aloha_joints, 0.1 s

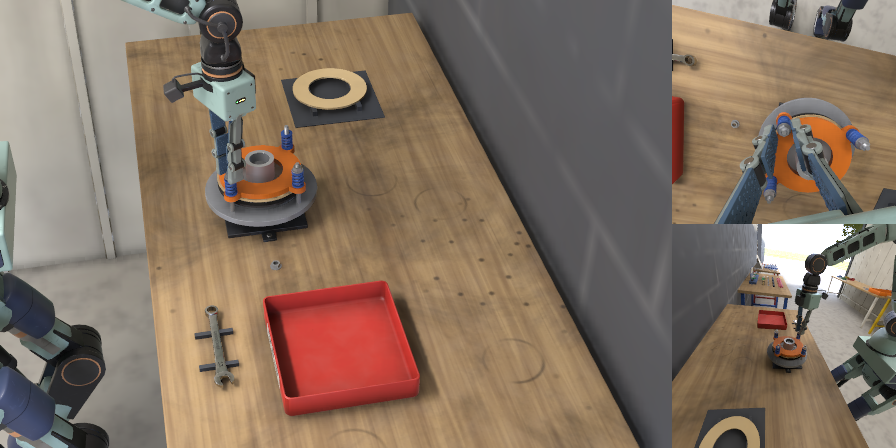R joints 34 18 32 106 -11 59 155, 470 -57 144, -1 0 -100, -45 89 0, 22. Torso joints 329. Base. Camera 363 -1563 1231, 14 76 -63, 98 -19 -1
[0.597, 0.319, 0.557, 1.852, -0.193, 1.033, 2.713, 0.16, 0.329, 0.000, 0.000, 0.000]

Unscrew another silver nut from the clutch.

[0.600, 0.319, 0.558, 1.854, -0.192, 1.031, 2.897, 0.16, 0.330, 0.000, 0.000, 0.000]
